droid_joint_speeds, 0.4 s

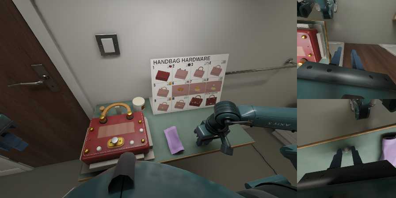R joints 78 81 -102 139 -110 76 -121, 274 -293 15, 0 0 -100, -1 100 0, 29. L joints 108 88 -95 131 -82 99 -146, 306 350 173, 0 1 -100, 16 99 1, 30. Torso joints 347. Base. Head -10 43. Camera 111 -15 480, 72 -13 -68, -18 -98 0

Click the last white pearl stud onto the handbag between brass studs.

[-0.01, 0.00, 0.00, 0.00, -0.01, 0.00, 0.00, 1.00, 0.00, 0.00, 0.00, 0.00, 0.00, 0.00, 0.00, 0.73, 0.000, 0.000, 0.000, 0.000, 0.00, 0.00]
